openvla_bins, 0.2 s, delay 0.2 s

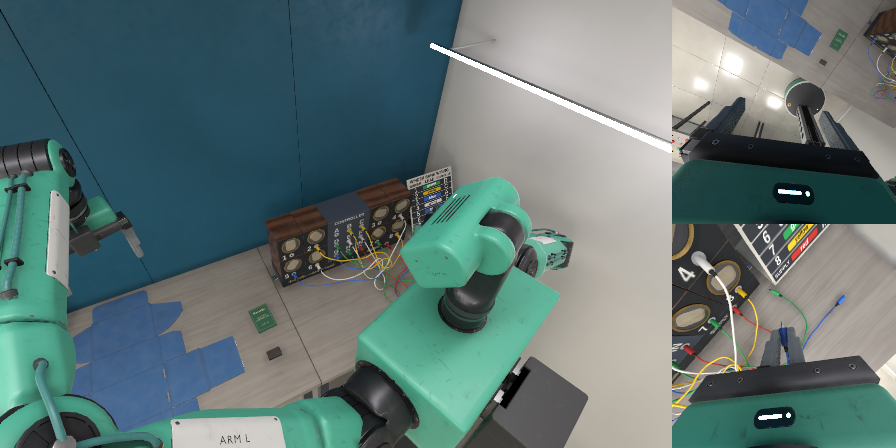R 361 66 1498, 8 30 95, 98 13 -12, 11. L -403 76 632, -1 71 70, 71 -49 50, 110. Base. Camera 1283, 1 -71 -70

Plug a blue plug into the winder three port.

91 125 124 129 101 103 0 128 128 128 128 128 128 255 128 128 128
